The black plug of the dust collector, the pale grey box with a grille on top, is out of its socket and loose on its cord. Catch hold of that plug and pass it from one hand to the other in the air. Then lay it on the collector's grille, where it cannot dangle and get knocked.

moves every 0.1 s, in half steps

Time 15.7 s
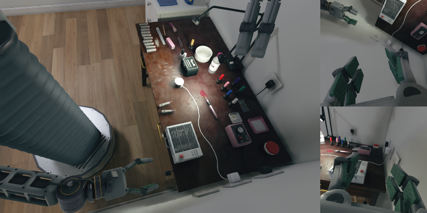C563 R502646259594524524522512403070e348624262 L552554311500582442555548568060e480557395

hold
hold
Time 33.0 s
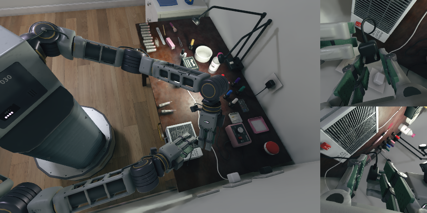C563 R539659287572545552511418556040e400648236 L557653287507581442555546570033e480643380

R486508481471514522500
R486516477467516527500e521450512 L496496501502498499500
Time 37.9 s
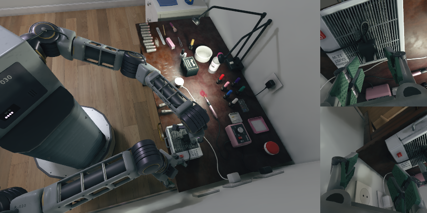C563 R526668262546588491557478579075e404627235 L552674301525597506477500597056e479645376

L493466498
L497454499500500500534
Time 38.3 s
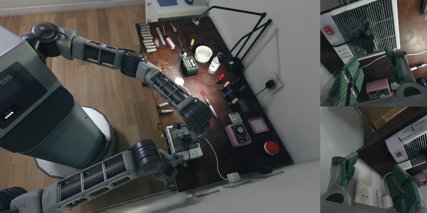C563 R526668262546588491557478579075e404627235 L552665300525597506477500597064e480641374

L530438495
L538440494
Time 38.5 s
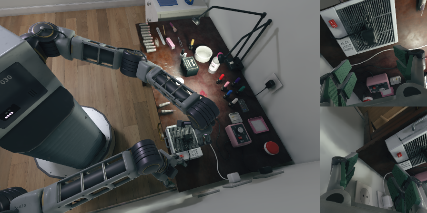C563 R526668262546588491557478579075e404627235 L555659300525597506477500597090e480636371

L538446494
L532456496
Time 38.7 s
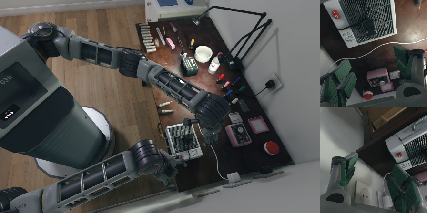C563 R526668262546588491557478579075e404627235 L560653299524597506477500597090e480630366

L520470498
L510482499
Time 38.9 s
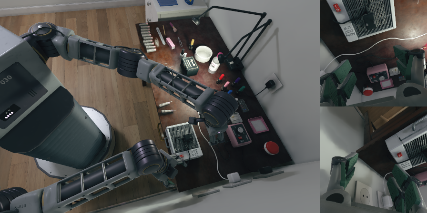C563 R526668262546588491557478579075e404627235 L563650298524597506477500597090e479626362

L502490499
L498494501
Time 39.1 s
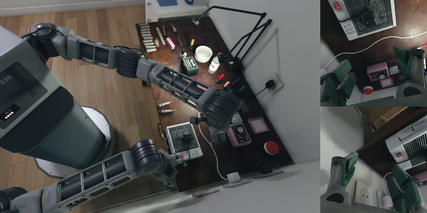C563 R526668262546588491557478579075e404627235 L563649298525597506477500597090e479625361

hold
hold
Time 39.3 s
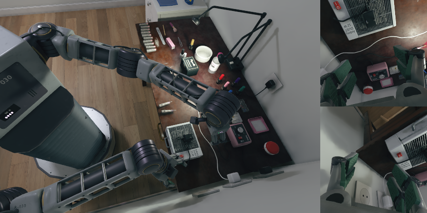C563 R526668262546588491557478579075e404627235 L563649298525597506477500597090e479625362

hold
hold
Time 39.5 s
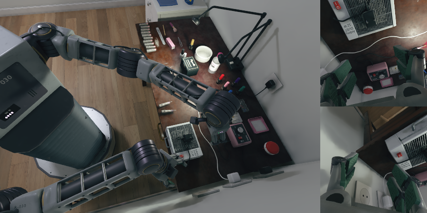C563 R526668262546588491557478579075e404627235 L563649298525597506477500597090e479625362

hold
hold
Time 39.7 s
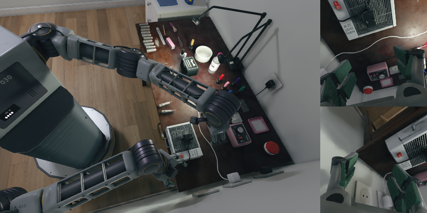C563 R526668262546588491557478579075e404627235 L563649298525597506477500597090e479625362

hold
hold
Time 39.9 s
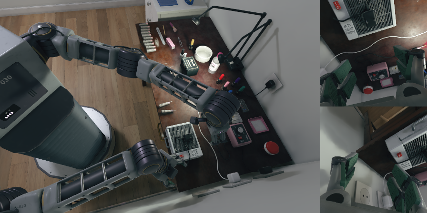C563 R526668262546588491557478579075e404627235 L563649298525597506477500597090e479625362

done
